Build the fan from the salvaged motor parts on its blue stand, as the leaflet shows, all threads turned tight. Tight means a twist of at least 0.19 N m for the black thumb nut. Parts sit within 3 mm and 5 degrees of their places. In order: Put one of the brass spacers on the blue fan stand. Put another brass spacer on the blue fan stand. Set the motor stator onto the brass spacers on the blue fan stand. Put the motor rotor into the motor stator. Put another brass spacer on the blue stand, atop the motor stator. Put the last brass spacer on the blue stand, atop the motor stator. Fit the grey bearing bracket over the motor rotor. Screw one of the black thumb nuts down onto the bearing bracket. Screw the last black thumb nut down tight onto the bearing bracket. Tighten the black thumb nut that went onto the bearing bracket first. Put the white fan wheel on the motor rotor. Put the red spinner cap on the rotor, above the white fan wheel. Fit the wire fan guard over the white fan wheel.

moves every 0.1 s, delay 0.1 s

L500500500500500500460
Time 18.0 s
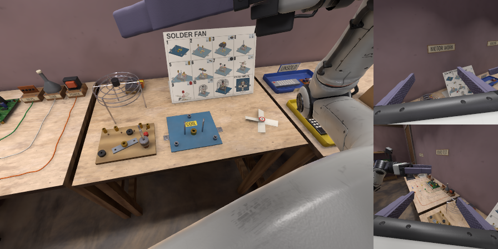C550 R487518313408529527533518593128e580562322 L432510324525507597597491476128e372547215 E475550

R504501503500501499500 L500504501499500500460
R510504507500502498500 L500511502498500501460
R521507514500504497500 L499525505496499502460
R533510522500506495500 L498539508494499503460
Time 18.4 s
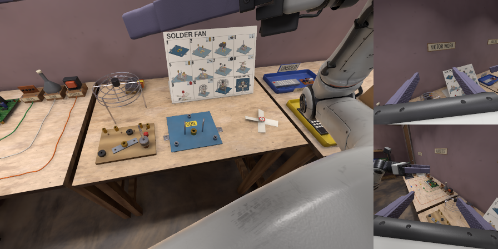C550 R490520316409531529535517592128e582562321 L432513325525509596597491476090e372547214 E475550

R540513527499507493500 L497549511492499503460
R543515529499508492500e523510484 L496553512490499504460
R544515530500508492500 L496556511490499504469
R544515531500508492500e527506479 L497556511490498504500
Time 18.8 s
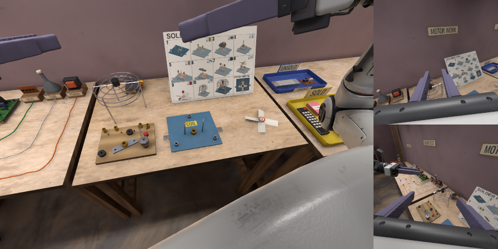C550 R508525327416540538546513588128e593566314 L431535330523523595597493478026e372552214 E475550

R545515531500509492500e529502477 L497556511490498504500
R545515530499509492500e529500476 L497556511490499504500
R544515529499508492500e524500478 L496556511489499503500
R545514530500508492500e522499479 L497556511489499503500
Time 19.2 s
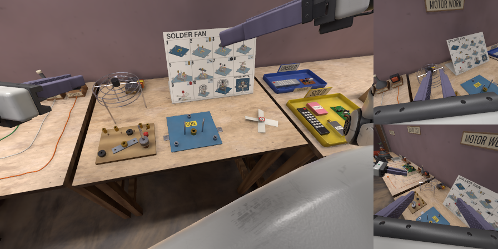C550 R527532341427549547558508581128e604568305 L429560335519538591598496481023e374558216 E475550

R544513529500509493500e518498482 L497556511490499504500
R540512526500508493500 L497556510490499504500
R531510520500506494500 L496555510490499503500
R520507514500504496500e506498493 L496555510490499503500
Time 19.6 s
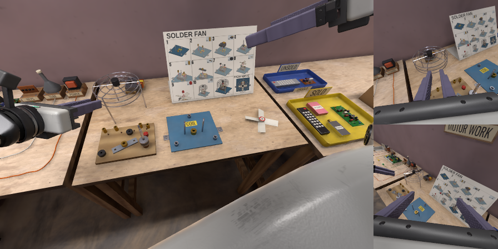C550 R547537353438556555567501574128e612568297 L428587340515554583599498483023e378564222 E475550

R510504507500503498500e506497494 L497552509491499503500
R504501502 L498546508491499503500
L498535506493499502500
L498520504496500501500
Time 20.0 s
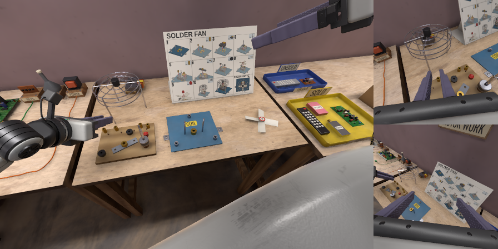C550 R549538355441557557569500572128e613568295 L427607344512564576599500485023e382569227 E475550

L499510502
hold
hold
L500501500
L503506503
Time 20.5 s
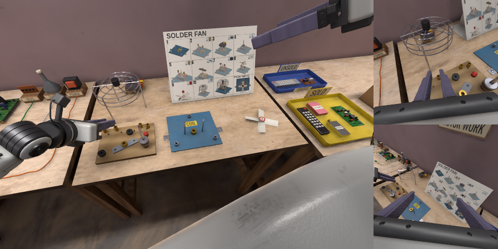C550 R549538355441557557569500572128e613568295 L427609344512565575599500484023e382569228 E475550

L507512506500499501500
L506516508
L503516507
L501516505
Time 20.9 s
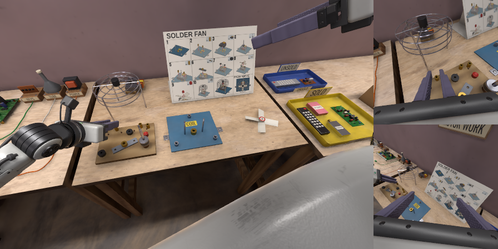C550 R549538355441557557569500572128e613568295 L429614347511566575599501485023e385572230 E475550

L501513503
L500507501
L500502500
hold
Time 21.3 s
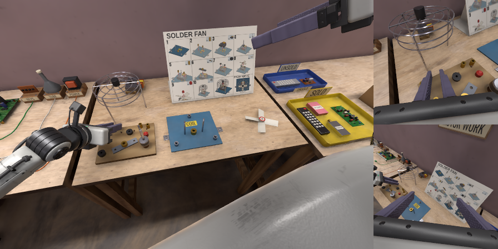C550 R549538355441557557569500572128e613568295 L429619348511566575599501485023e387574231 E475550

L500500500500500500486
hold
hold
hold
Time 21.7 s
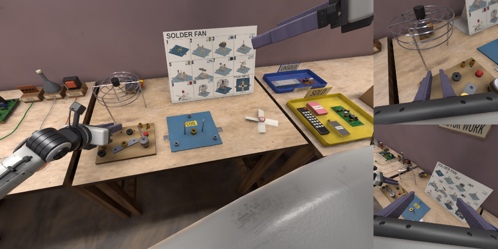C550 R549538355441557557569500572128e613568295 L429619348511566575599501485018e387574231 E475550

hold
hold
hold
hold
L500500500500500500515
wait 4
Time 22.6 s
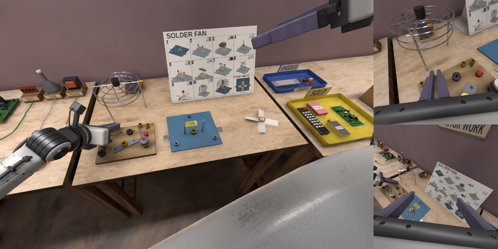C550 R549538355441557557569500572128e613568295 L429619348511566575599501485024e387574231 E475550

hold
L500495500
L500485499
L499479495
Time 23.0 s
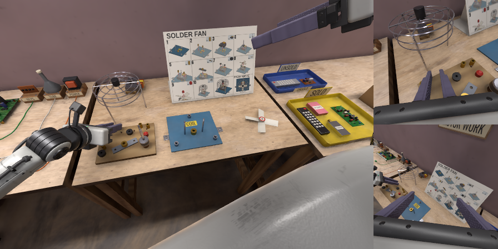C550 R549538355441557557569500572128e613568295 L429618348511566575599501485024e386573231 E475550

L498479489
L498485489500501499500
L499493495
L500498499
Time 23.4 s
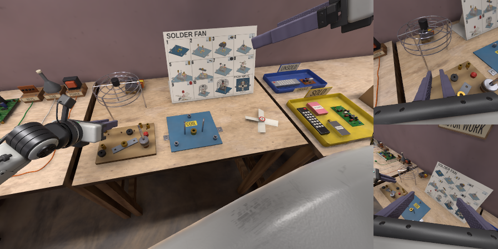C550 R549538355441557557569500572128e613568295 L428610344511565575599500485024e383570229 E475550

hold
hold
L497500489502501500500e496503486
L494500476504502500500e490502470
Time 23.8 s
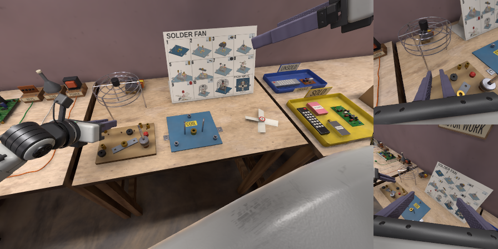C550 R549538355441557557569500572128e613568295 L428610342513565575599500484024e382570226 E475550

L490500463506504499500e485496454
L489499457507506498500e484490445
L491499462506505498500
L494499473504503499500
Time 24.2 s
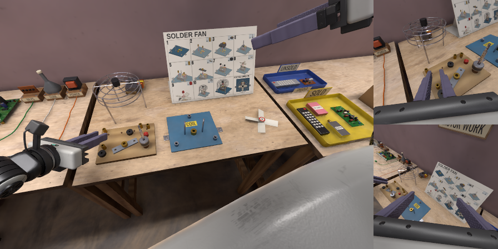C550 R549539355441557557569500572128e613568295 L424610327518558580598500478024e377568210 E475550

L497500486502502499500
hold
hold
hold
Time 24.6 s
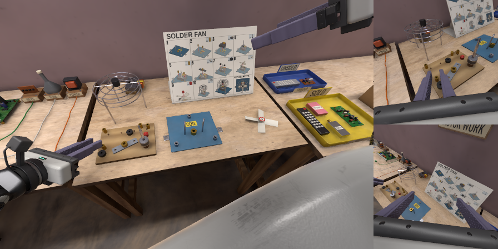C550 R549539355441557557569500572128e613568295 L423610322521555581597500475024e375565201 E475550

hold
hold
L501507504
L501514509
L502516509500500501500
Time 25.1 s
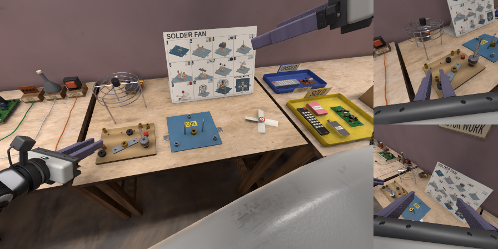C550 R549539355441557557569500572128e613568295 L423612323520556581597500475024e376566202 E475550

L502515507
L501514505
L500513503
L500508501
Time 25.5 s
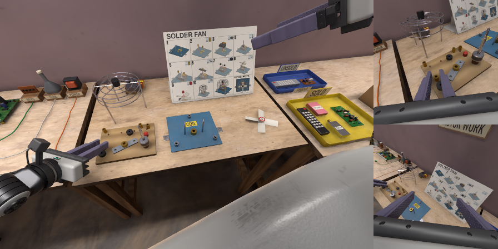C550 R549539355441557557569500572128e613568295 L423618326520556581597501476024e378570205 E475550

hold
L500500500
L500500500500500500486
hold
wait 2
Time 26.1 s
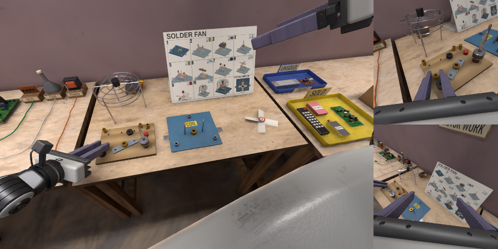C550 R549539355441557557569500572128e613568295 L424620326520556581597501475020e378571205 E475550

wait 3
L500500500500500500496
hold
hold
L501488500
L504477499
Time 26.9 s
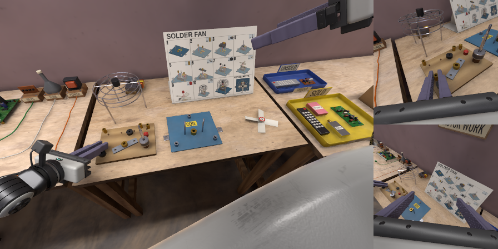C550 R549539355441557557569500572128e613568295 L424619326520556581597501476013e378571205 E475550

L518471496500502500500
L533469493500505500500
L542468491500506500500
L546467491500506500500
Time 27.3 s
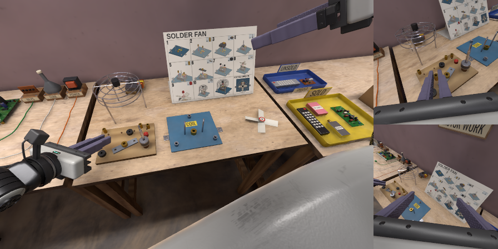C550 R549539355441557557569500572128e613568295 L436605324524556579595501470013e377568208 E475550

L547469493500506500500
L549472494500507500500
L552477497500507499500
L553481500500507499500e519511541
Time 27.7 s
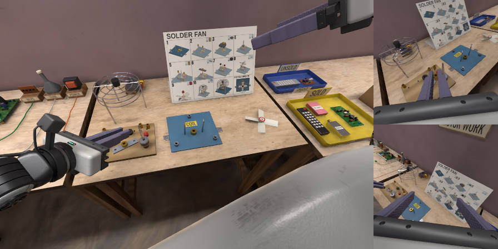C550 R549539355441557557569500572128e613568295 L458592321532556577592501461013e380570221 E475550

L554487505500507500500
L555492508500507500500
L555498512500507500500
L554501516500507500500
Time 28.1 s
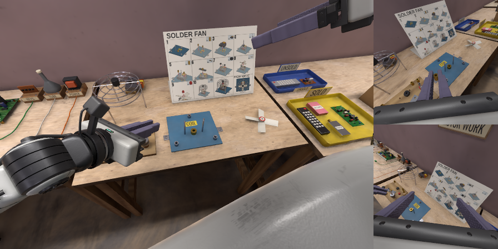C550 R549538355441557557569500572128e613567295 L481588325540556573588501452013e392573241 E475550

L552503521500506500500e538506537
L550504525500506500500e539504533
L547507529501506499500
L542508533501506499500
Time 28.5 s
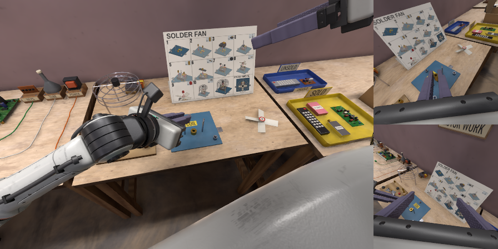C550 R549539355441557557569500572128e613568295 L504590336546556569583501444013e409575256 E475550

L536508532500506500500
L530509527500505500500
L517511517
L505513508
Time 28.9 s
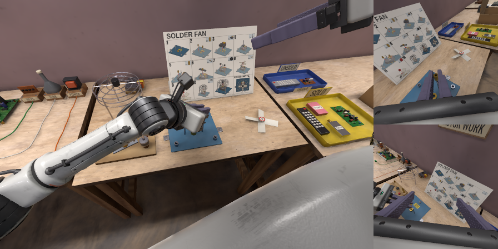C550 R549539355441557557569500572128e613568295 L516594346550556565579501438013e418572263 E475550

L500509503
hold
hold
hold
L499500500
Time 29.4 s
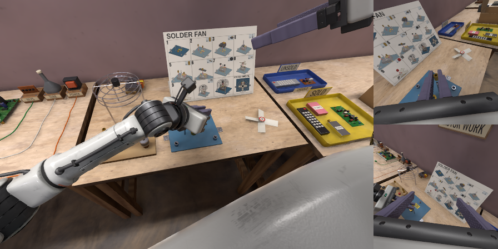C550 R549539355441557557569500572128e613568295 L517597347551556566579501439013e420573264 E475550

hold
L499500500
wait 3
L499506500e501505497
L499511499500501500500e500507496
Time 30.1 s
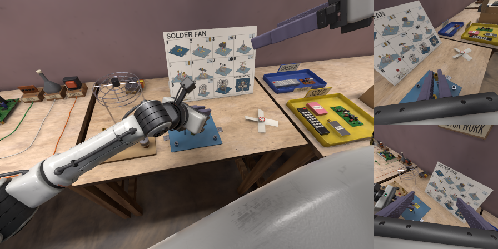C550 R549539355441557557569500572128e613568295 L516597347551556566579501439013e420573263 E475550

L499511499e500507496
L499509500
L500508500
L500509500
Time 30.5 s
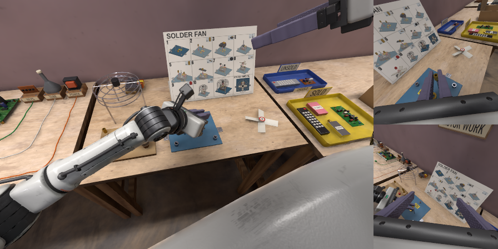C550 R549539355441557557569500572128e613568295 L516602347551556565578501438013e420576262 E475550

L500510500
L500509500
L500505500
L500502500
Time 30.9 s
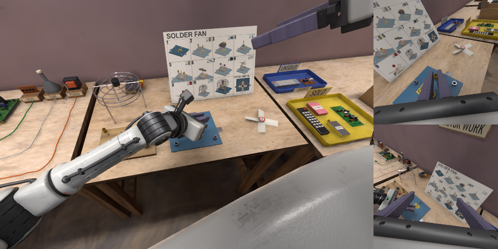C550 R549539355441557557569500572128e613568295 L516605347551556565578501438013e420578261 E475550

hold
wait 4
L501499500
hold
hold
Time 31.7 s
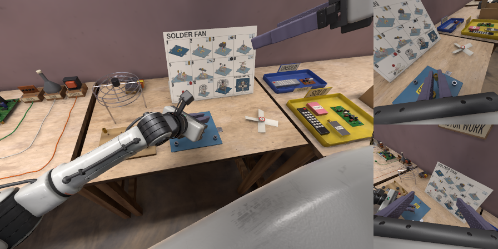C550 R549539355441557557569500572128e613568295 L516605347551556565578501438013e421578261 E475550

hold
L500507500
L500515500
L500521500
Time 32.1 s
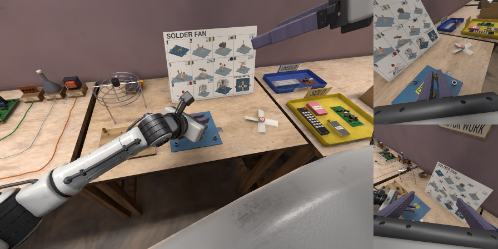C550 R549539355441557557569500572128e613568295 L516607347551556565578501438013e421578261 E475550

L500524500e501505497
L500524500e499501499
L500521500e500502499
L500516500
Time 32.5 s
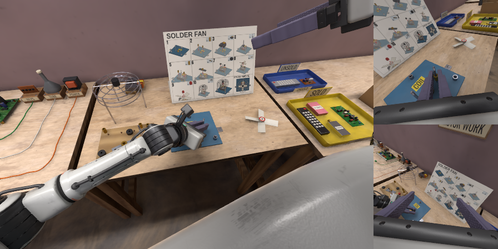C550 R549538355441557557569500572128e613568295 L516617347551556565578501438013e421580259 E475550

L500511500
L500505500
hold
hold
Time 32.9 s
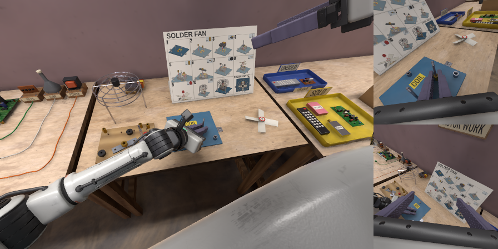C550 R549538355441557557569500572128e613568295 L516621347551556565578501438013e422582259 E475550

hold
L500501499500500500511
hold
hold
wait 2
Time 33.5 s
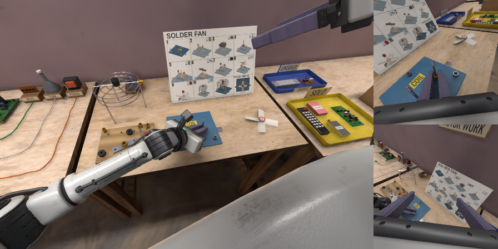C550 R549538355441557557569500572128e613568295 L516621347551556565578501438024e421582258 E475550

hold
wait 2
L496491496
L492482489
L487482480500498500500
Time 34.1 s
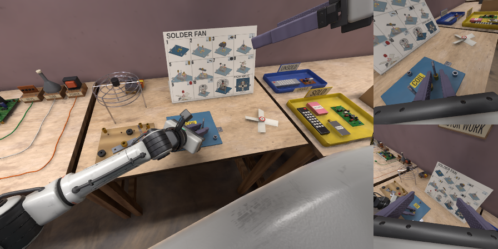C550 R549538355441557557569500572128e613568295 L515617345551556565578501438024e418581258 E475550

L483487470500497500500
L479490461500496500500
L476491456500495500500e477513470
L471492457500494500500e476512466
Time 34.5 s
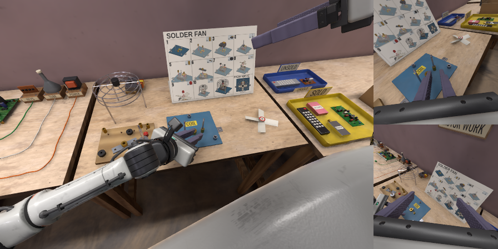C550 R549538355441557557569500572128e613568295 L507613331548556568581501442024e411583251 E475550

L465493461500494500500e473506465
L458495469500494500500e468499464
L452497477500493500500e466493462
L447498487500494500500e466487462
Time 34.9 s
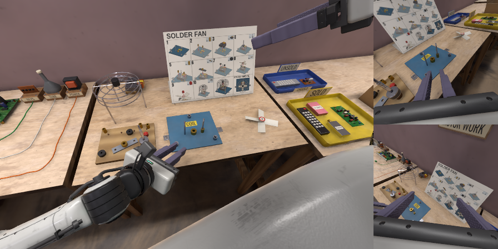C550 R549539355441557557569500572128e613568295 L488610315540555573587501451024e395585232 E475550

L445500495499494500500e467481464
L445501502500494500500
L446500509500494500500
L447500514500494500500
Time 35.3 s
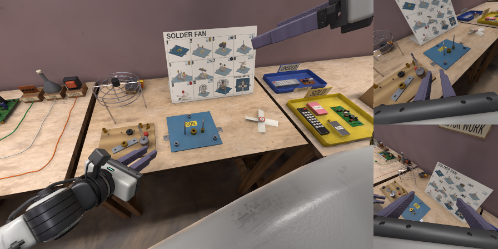C550 R549539355441557557569500572128e613568295 L467610314535555576591501458024e385578220 E475550

L447500519500494500500
L449500524500494500500
L451500527500494500500
L453500529500494500500
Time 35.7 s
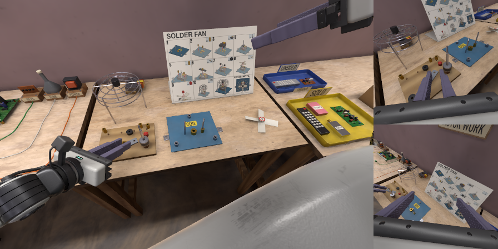C550 R549539355441557557569500572128e613568295 L442610325527555579594500467024e377567213 E475550

L454500530500494500500
L455500530500495500500
L458500528501495500500
L469500521501496500500
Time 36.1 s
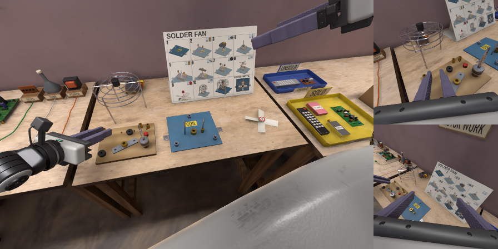C550 R549539355441557557569500572128e613568295 L422609337521555581597500475024e376562216 E475550

L480500513500497500500
L490499506
hold
hold
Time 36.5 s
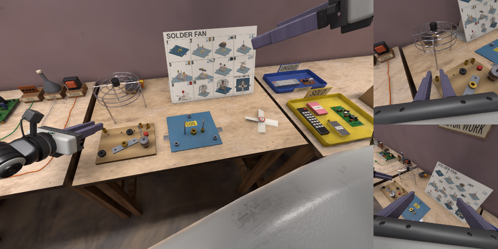C550 R549539355441557557569500572128e613568295 L417609341519555581597500477024e375560217 E475550

hold
hold
L502507505
L503514509
L503517509
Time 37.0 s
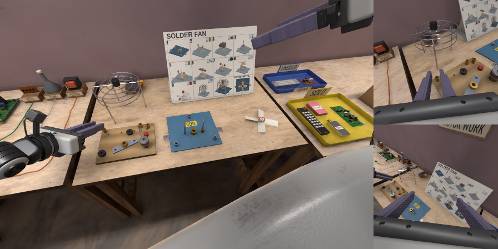C550 R549539355441557557569500572128e613568295 L418611342519555581597500477024e376561218 E475550

L502516507
L501515505
L501512503500500501500
L500507501e503508500
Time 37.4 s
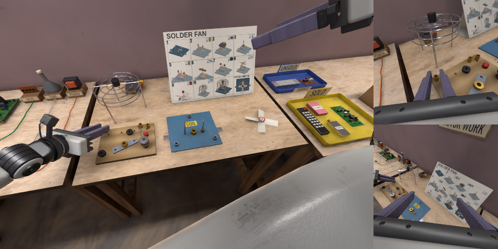C550 R549539355441557557569500572128e613568295 L418619345519555581597500477024e379565222 E475550

hold
hold
L500499500500500500485
L500500500
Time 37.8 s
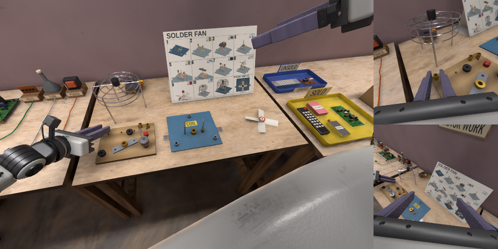C550 R549538355441557557569500572128e613568295 L418619345519555581597501477024e379567222 E475550

hold
hold
hold
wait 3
L501490500
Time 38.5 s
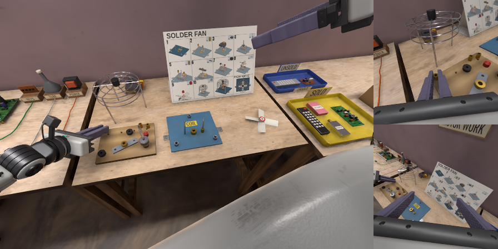C550 R549538355441557557569500572128e613568295 L418619345519555581597501477013e379566222 E475550

L503479500
L514471500500502500500
L526470500500504500500
L535469500500505500500
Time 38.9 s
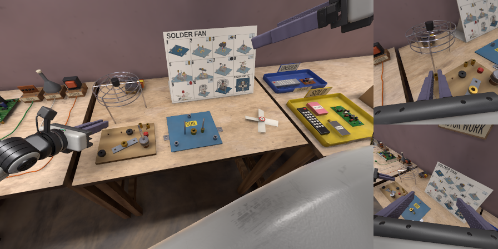C550 R549538355441557557569500572128e613568295 L424608345521555581597501474013e378562223 E475550

L540468499500506500500
L544472499500506500500
L546477499500506500500
L549483499500506500500
